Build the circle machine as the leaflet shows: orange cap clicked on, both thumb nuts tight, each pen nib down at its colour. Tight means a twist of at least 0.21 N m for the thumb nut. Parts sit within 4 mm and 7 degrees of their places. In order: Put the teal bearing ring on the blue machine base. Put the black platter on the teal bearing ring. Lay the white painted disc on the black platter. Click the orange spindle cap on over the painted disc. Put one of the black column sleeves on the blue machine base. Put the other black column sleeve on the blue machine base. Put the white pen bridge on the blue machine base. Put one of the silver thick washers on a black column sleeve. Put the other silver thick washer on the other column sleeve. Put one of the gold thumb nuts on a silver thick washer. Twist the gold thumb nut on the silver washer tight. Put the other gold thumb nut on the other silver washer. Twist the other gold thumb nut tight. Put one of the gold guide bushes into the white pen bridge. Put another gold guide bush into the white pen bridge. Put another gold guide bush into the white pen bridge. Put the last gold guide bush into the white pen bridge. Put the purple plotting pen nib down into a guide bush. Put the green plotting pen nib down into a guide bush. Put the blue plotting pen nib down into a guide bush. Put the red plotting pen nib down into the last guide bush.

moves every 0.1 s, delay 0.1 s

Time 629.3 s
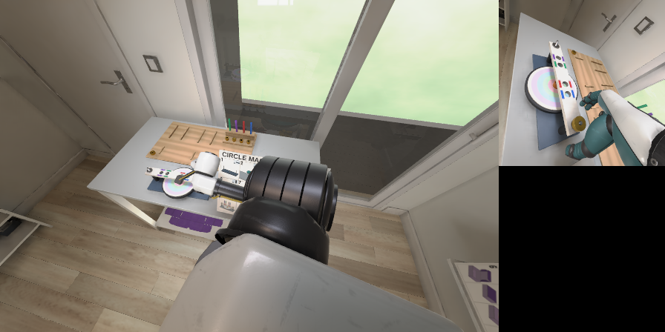C554 R447659352500600500440500580079t515500624i524594625m506594625r490541566l479539560e534627301 E433553

hold
Rt500506500i500493500m500495500
R499498499499500499500
Rt500506500i500494500m500495500
Rt500505500i500494500m500495500
Rt499505500i500494500m500495500
Rt499505500i500494500m500495500
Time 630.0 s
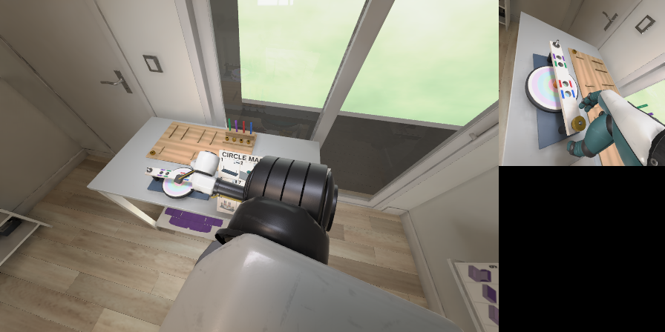C554 R447659351501600499439501580062t515508624i524583625m506586625r490541566l479539560e534627301 E433553

Rt500505500i500494500m500495500
Rt500505500i500495500m500495500
Rt500504500i500495500m500495500
Rt500504500i500495500m500495500
Rt500504500i500496500m500495500
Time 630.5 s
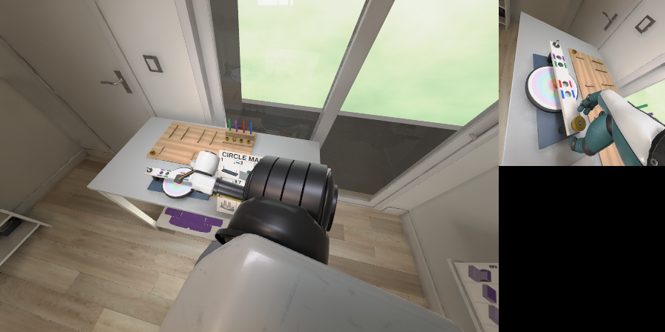C554 R447659351500600499439501580047t515515624i524575625m506579625r490541566l479539560e534627301 E433553

Rt500504500i500496500m500495500
Rt500504500i500496500m500495500
R500499499500502500500t500504500i500496500m500495500
R500499499500509500500t500504500i500496500m500495500
R499499499501517500500t500504500i500496500m500495500
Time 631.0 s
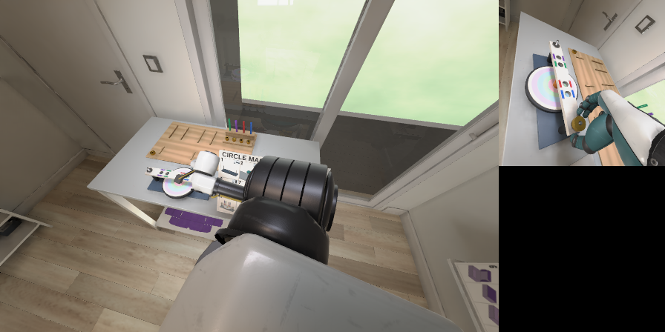C554 R447659351500600499443501582034t515521624i524569625m506571625r490541566l479539560e533627300 E433553

R498499499501522500500t500504500i500496500m500495500
R498499499500523500500t500504500i500496500m500495500
R499499499500523500500t500504500i500496500m500495500
R500499499500524500500t500504500i500501500m500499500
R501499499500524499500t500502500m500500499
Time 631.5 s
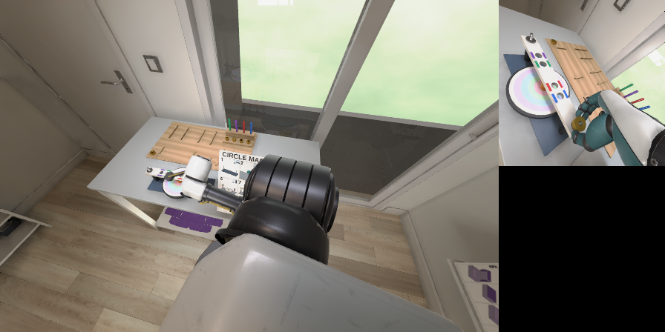C554 R447659352499600499477501597025t515525624i524565625m506566626r490541566l479539560e521632291 E433553

R500499499500524499500t501511497i499494498m500493497r500500499l500500499
R499499499500523499500t502522493i498487497m500487495r500500497l500500497
R499499499500523500500t504531488i497483495m499483493
R499498499500523500500r500500497l501500497
R499498499500524500500t505530488i497484494r500500497l501501498
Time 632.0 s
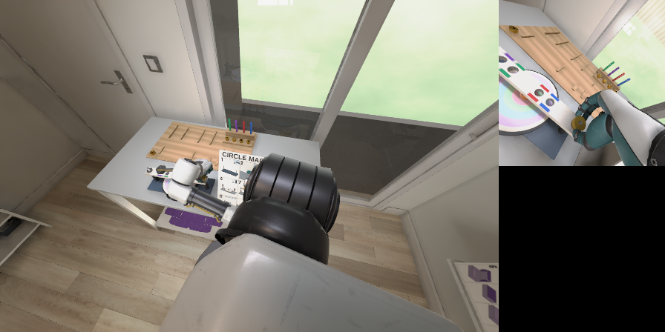C554 R447659352499600499512501599021t514528624i524564625m506564625r490540563l479539557e509633287 E433553

R499498499500524499500l501501498
R500499499500524499500r500500497l500500498
R500499499500523500500
R500498499500523500500t504530488r500501497l500500498
R499498499500523500500
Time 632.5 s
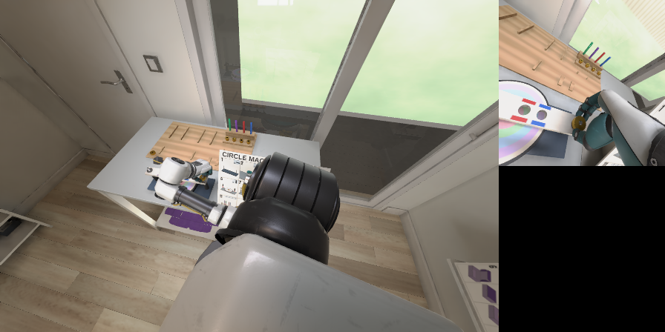C554 R447659352499600500549501587020t515528624i523564625m505564625r490540559l479540554e499632288 E433553

R499498499500522500500
R500498499500515500500r499501498l500501498
hold
hold
hold
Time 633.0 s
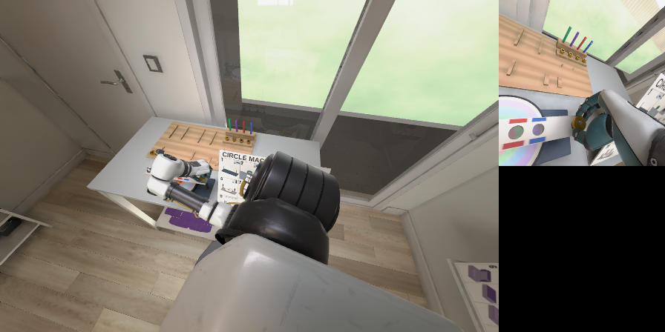C554 R447659352499600500569501572020t515528624i523564625m505564625r490542556l478541551e494631290 E433553

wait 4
Rt501516495i499491497m500492497r500501500
Rt499500500i500499500m500499500r500500499
Rt500498500i500502500m500502500r500499500
Rt500496500i500504500m500504500r500499500
Rt501491500i500510500m500510500r500499502l500499502
Rt501491500i500511500m501511500r500499503l500498505
Rt500495500i500506500m501507500r500499507l500499504
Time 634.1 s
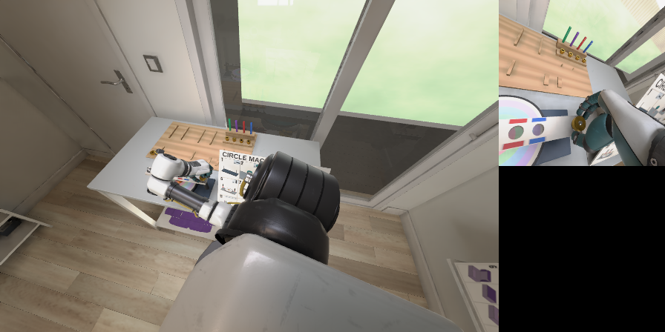C554 R447659352499600500569501572039t515519624i523574625m505574625r490541558l478540553e494631290 E433553

Rt500499500m501502500
Rl501500502
Rr500500502
R501498499500493500500r500500502
R501498499500481500500r500500502l500500502
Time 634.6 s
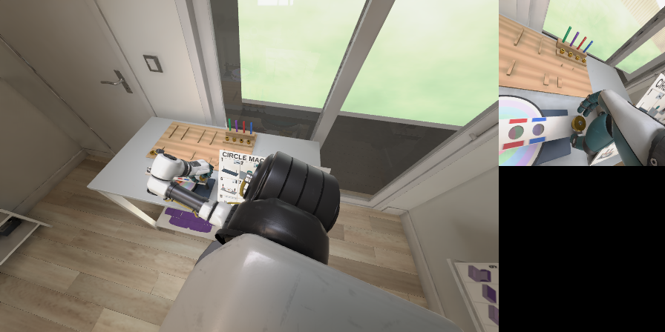C554 R447659352499600499565501576042t515518624i523575625m506576625r490540564l479539557e495631290 E433553

R501499499500468500500
R500499498500459500500r500500501l500500502
R500499498501454500500
R500498499501452500500
R500498499500452500500
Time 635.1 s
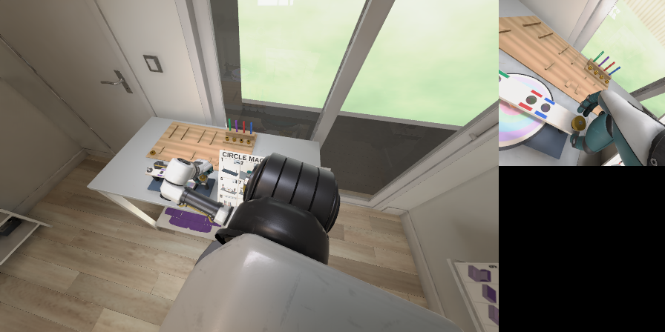C554 R447659352500600499509501600042t515518624i523575625m506576625r490540566l478539559e511633287 E433553

R500498499500453501500
R500498499500455501500
R500498499500460501500
R499498499500470500500
R499499499500484500500
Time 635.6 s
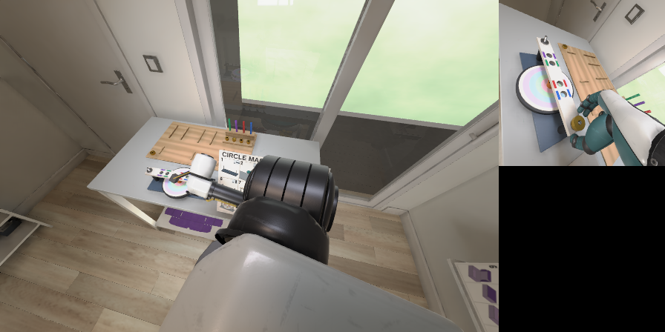C554 R447659352501600500443501582042t515518624i523575625m506576625r490540566l478539559e532628299 E433553

hold
hold
hold
hold
hold
hold
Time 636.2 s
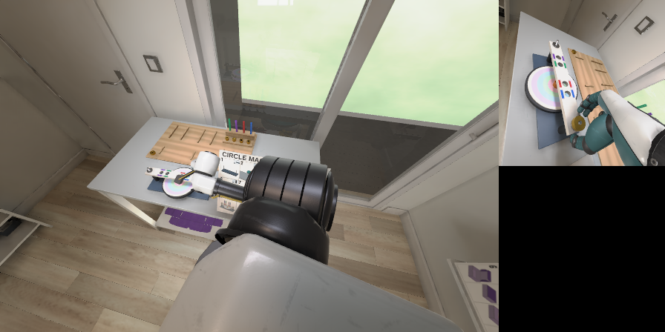C554 R447659352501600500440501580042t515518624i523575625m506576625r490540566l478539559e534627301 E433553

hold
R499500499
hold
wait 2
R498498499500500501500t500505500i500495500m500495500
hold
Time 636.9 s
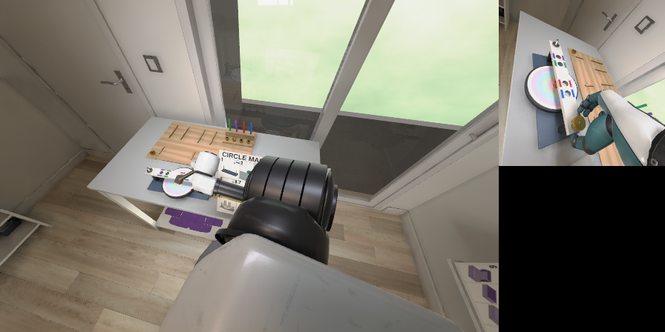C554 R447659352500600500440500580037t515520624i523573625m506573625r490540566l478539559e534627301 E433553

Ri500495500m500495500
Rt500504500i500495500m500495500
Ri500495500m500495500
Rt500504500i500495500m500495500
Rt500504500i500495500m500495500
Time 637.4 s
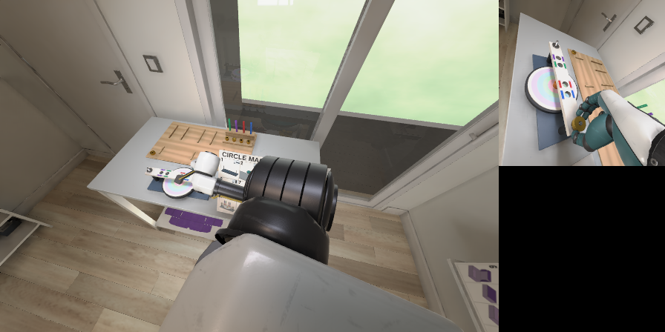C554 R447659352500600500440500580025t515525624i524565626m506566626r490540566l478539559e534627301 E433553

R499499499500501500500t500499500i500497500m500498500
R499499499500509500500t501511497i499495498m500495497r500501499
R500500499500517500500t502523492i498490496m500490495r500500497l501500497
R499499499500523500500t503532488i498485495m499486494
R499498499500524500500i498485495r500500497
R499498499500524500500m500485494r500500497l501500498
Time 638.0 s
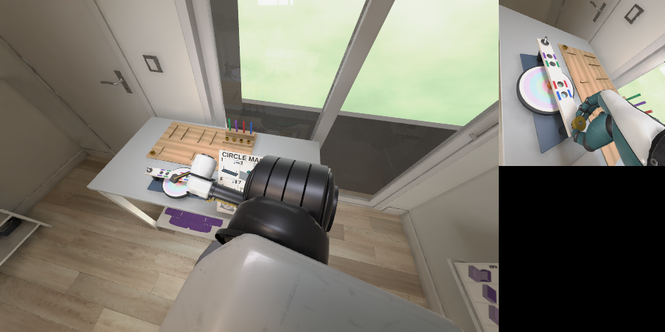C554 R447659352499600499459500591021t515528624i524564625m505564625r490540563l479539557e526631294 E433553

R499499499500523500500l500500498
R499499499500523499500t505529489i498485495r500500497l500500498
R499498499500524499500l500500498
R499498499500524499500r500501497l500501498
R499499499500524500500
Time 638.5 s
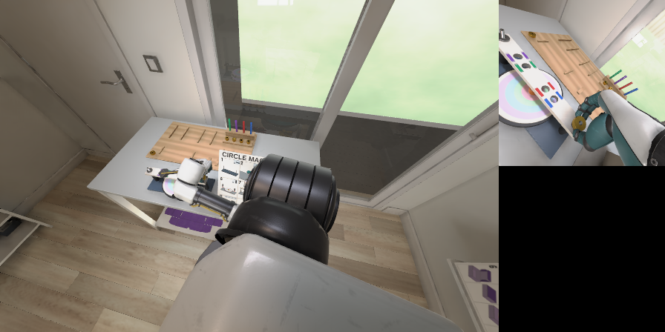C554 R447659352499600500497500600021t514528624i525563625m507565625r490540559l479539554e513633287 E433553

R500499499500523500500
R500499499500523500500r500501499l500501499
R501499499500524499500
R500499498500524500500
R500498498500524500500t505530489m498484493r499501499l500501499
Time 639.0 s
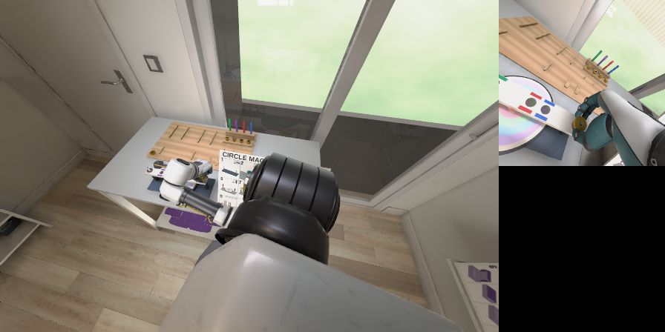C554 R447659352499600500535500594020t515528624i525562625m507565625r490541557l478541552e503633287 E433553

R500498498500523500500
R501499498500523499500
R501499498500522500500
R501498498499515500500
R501498498499507500500
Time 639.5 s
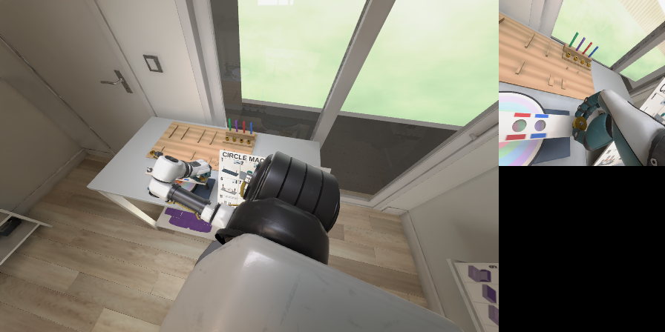C554 R447659352499600501568500573020t514529624i525562625m506566625r490542556l478542551e495631289 E433553

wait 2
R501498498
hold
Rt507529489m500482492r500501499
hold
Rt506524491i497489496m499484493
Rt502511497i499495499m499493498
Rt499500500i500501500m499501500r500499500
Rt499497500i500503500m500503500
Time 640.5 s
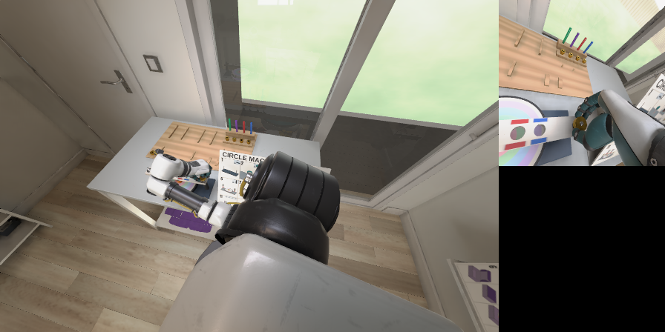C554 R447659352500600500569500572021t515528624i525562625m506566625r490543556l478542551e494630289 E433553

Rt499496500i500504500m500505500
Rt500488500i500513500m500512500r500499502l500498503
Rt500490500i500515500m500509500r500499506l500499503
Ri499509500m500505500r500499505l501498505
Rt500498500l501500503
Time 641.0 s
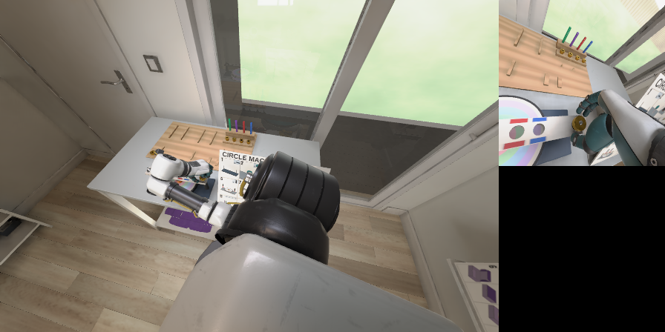C554 R447659352500600500569500572046t515517624i525577625m506578626r490541560l478541554e494630290 E433553

Ri499499500r500500502l500500503
Rr500500502l500500502
Rr500500502
Rr500500502l500500501
Rr500500502l500500501
Rr500500502
Rr500500502
Rl501499501
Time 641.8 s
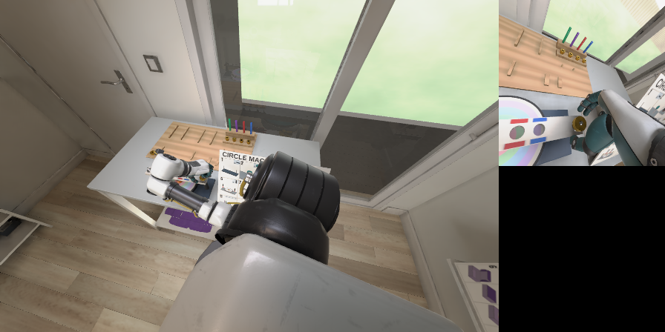C554 R447659352499600500569500572047t514516624i524578625m506578626r490540566l479539559e494630290 E433553

hold
R500498499
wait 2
R500498498500487500500
R501499498500473500500
R502500497500462500500
R501499498501457500500
R501498499501453500500
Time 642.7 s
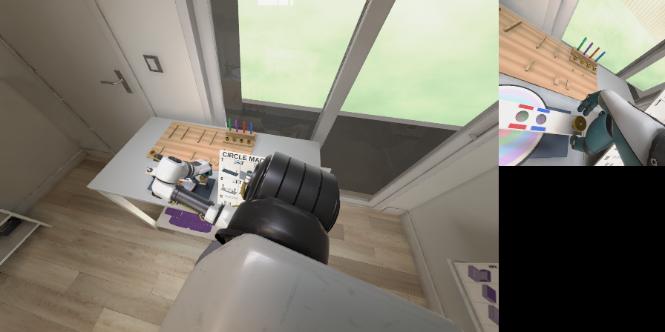C554 R447659352500600499539501592047t514516624i524578625m506578626r490540566l479539559e505633287 E433553

R500498499501452500500
R500498499500452501500
R500499499500453501500
R500498499500457501500
R499498499500464500500
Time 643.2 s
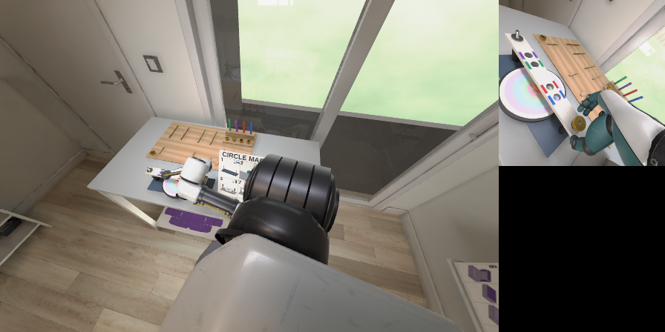C554 R447659352500600500463500593047t514516624i524578625m506578626r490540566l479539559e528630295 E433553

R499498499500477500500
hold
hold
hold
hold
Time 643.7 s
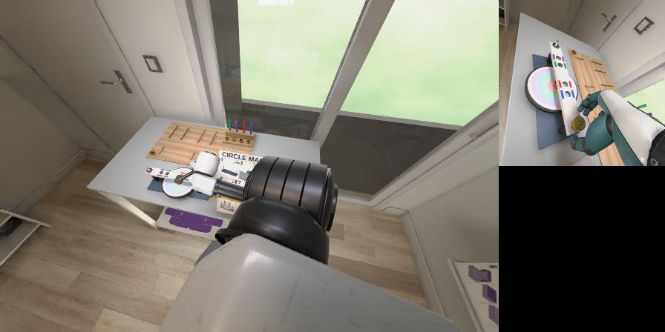C554 R447659351500600500440500580047t514516624i524578625m506578626r490540566l479539559e534627300 E433553

hold
hold
hold
R499500499
hold
hold
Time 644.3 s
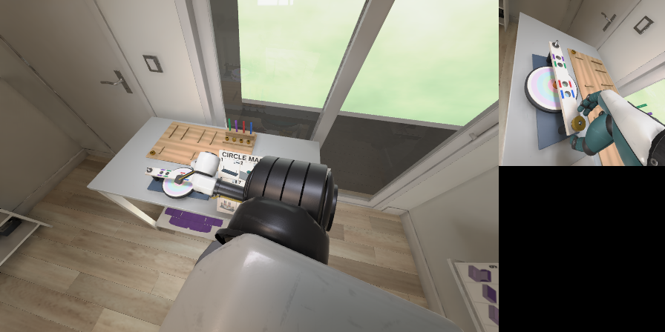C554 R447659351500600500440500580047t514516624i524578625m506578626r490540566l479539559e534627300 E433553

hold
Rt501505500i500495500m500494499
hold
Ri500495500m500495500
Rt500504500i500495500m500496500
Ri500495500m500496500
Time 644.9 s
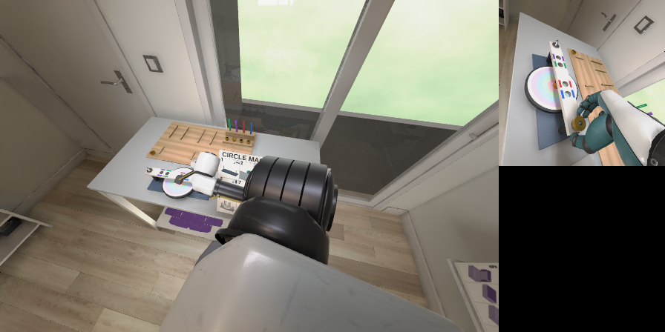C554 R447659351500600500440500580034t515521624i524570625m506571625r490540566l479539559e534627300 E433553

Rt500503500i500495500m500495500
Rt500504500i500495500m500496500
R499499500500501500500i500495500m500496500
R499499499500508500500t500504500i500495500m500495500
R499499499500517500500t500504500i499500500
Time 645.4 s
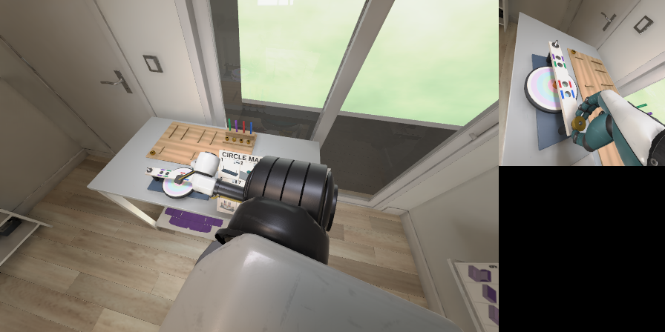C554 R447659352500600500442500582025t515525624i524565626m506565625r490540566l479539559e533628300 E433553

R499499498500523500500t500504499i499497499m500498499
R499499499500524500500t502517495i498491497m500492496r500500498l500500498
R499499499500523500500t504528490i498485495m499486493r500500497
R500499499500522500500t504530489i498484495m499484493l501500497
R500498499500518499500t505530489i498484495m499483493r500500497
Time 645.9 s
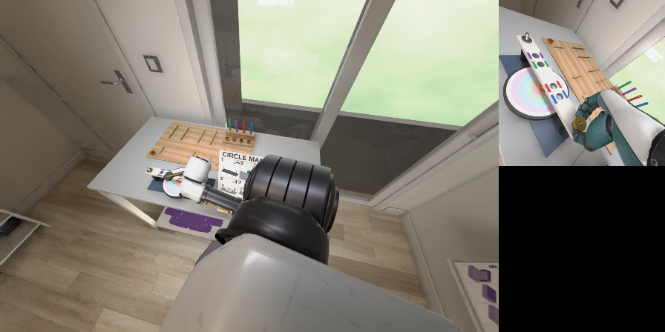C554 R447659352499600500476500597021t513528624i524563625m506565625r490540564l479539557e522632290 E433553

R500498499500513499500t507530489r500500497l501501498
R500498499500509499500l501501498
R501498499500508500500r500500497l500500498
R501499499500508500500t509530488l500500498
R501499499500509500500
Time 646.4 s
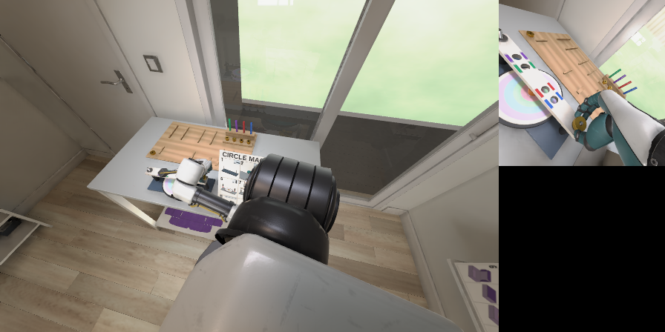C554 R447659352499600500493500600020t511528624i525561625m506565625r490540560l479540554e516633288 E433553

R500498499500514500500t511530488r500501497l500501498
R500498499500520500500
R500499499500523500500
R500499499500524499500
R500499499500524499500t513530488i496485494m499483492r500501499l500501499
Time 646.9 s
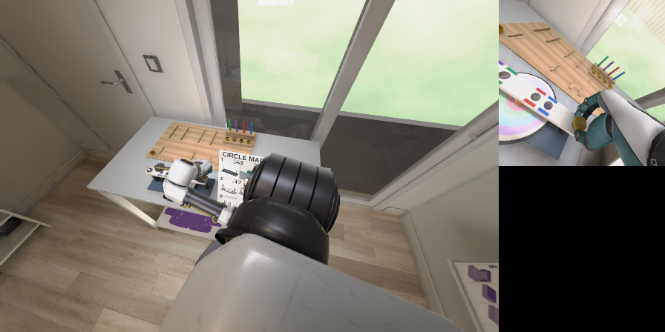C554 R447659352499600500523500597020t511529624i525562625m506565625r490541557l479541552e507633286 E433553

R500499499500524500500
R501498499500525500500
R501498499500525500500t514530488r499501499
R501498499500524500500
R501499498500523500500
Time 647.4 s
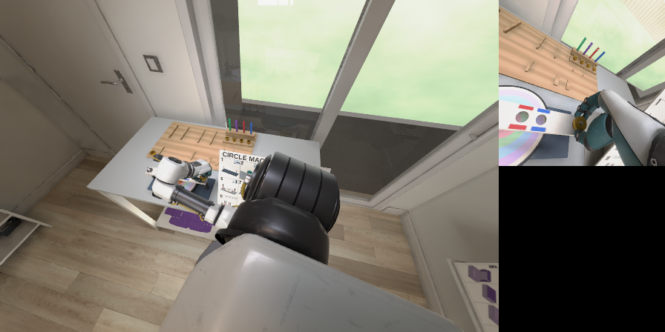C554 R447659352499600501561500579019t514529624i525561625m506566625r490542556l478542551e498632288 E433553

R501498498499516500500t516531487i495485494m500482492r500501500
R502498497499508499500t507529489
Rt492518492i497490496m500484493
Rt491508497i498488496m499484494
Rt491508497
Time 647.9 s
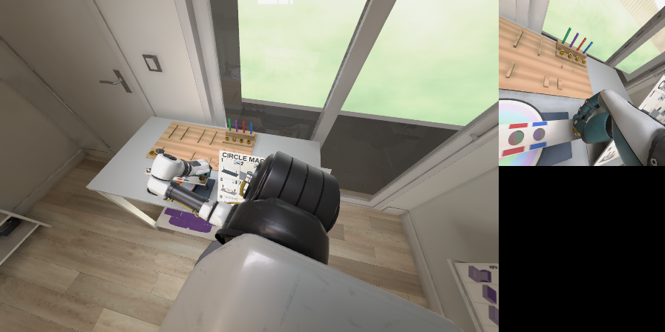C554 R447659352500600501570500572000t528550617i522556624m506560624r490543556l478542551e494630289 E433553

Rt491509497i499487496
Rt491510496i499486495m499484493
Rt491511495i498485495
R500498499500500500500t491512494m499483492
Ri497484494
